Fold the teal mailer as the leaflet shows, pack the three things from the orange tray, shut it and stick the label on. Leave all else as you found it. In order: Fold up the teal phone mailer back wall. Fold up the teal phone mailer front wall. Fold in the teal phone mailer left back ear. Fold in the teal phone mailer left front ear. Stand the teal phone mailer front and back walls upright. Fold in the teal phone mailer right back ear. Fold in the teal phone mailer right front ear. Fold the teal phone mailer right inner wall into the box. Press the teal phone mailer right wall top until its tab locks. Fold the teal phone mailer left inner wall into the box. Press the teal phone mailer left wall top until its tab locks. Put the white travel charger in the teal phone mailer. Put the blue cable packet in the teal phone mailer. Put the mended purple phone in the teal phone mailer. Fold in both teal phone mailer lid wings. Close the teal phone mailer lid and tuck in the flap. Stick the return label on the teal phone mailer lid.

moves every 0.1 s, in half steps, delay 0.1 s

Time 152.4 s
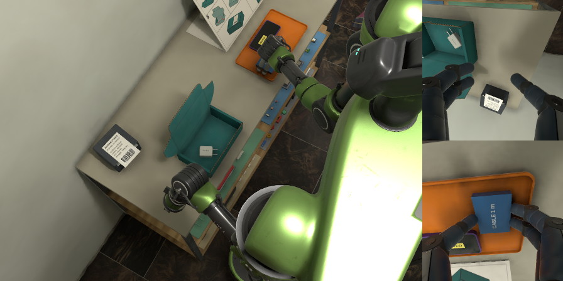C568 R529878472485598509446500416045t500470645i512532646m488532646e565793380 L451839338494591540443530424053t500535645i512465646m488466647e522792265

R484422471498484504500
R465422438496470507500
R445430407493454510500
R431436387492444511500
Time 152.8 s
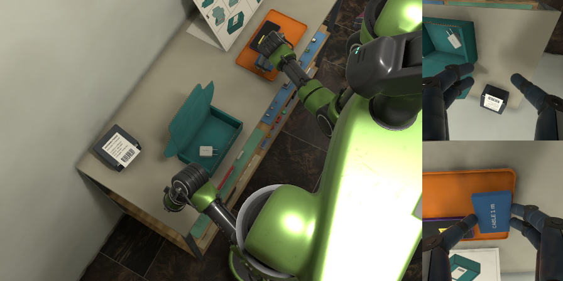C568 R525867465482598506457497410045t500470645i512532646m488532646e570793373 L451839338494591540443530424053t500535645i512465646m488466647e522792265

R423442376491438513500
R419446371490434515500
R416454367489432517500
R415464366489432517500
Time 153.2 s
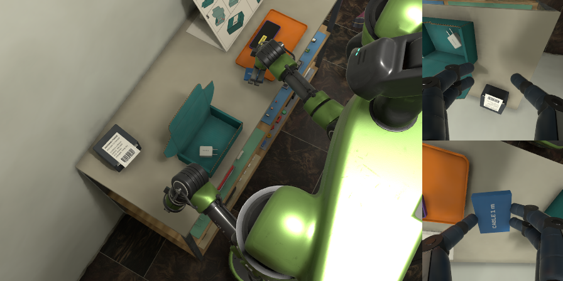C568 R512858446475597494489491401045t500470645i512532646m488532646e576793363 L451839338494591540443530424053t500535645i512465646m488466647e522792265

R415476366490438515500
R416484372492448511500
R419494380496466507500
R421502388499480502500
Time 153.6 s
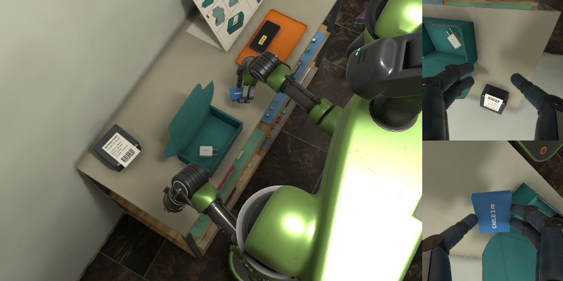C568 R499855426473595482519487403045t500470645i512532646m488532646e581792361 L451839338494591540443530424053t500535645i512465646m488466647e522792265

R423508393503492499500
R422512395504498497500
R424512396505500498500
R428514401505500498500
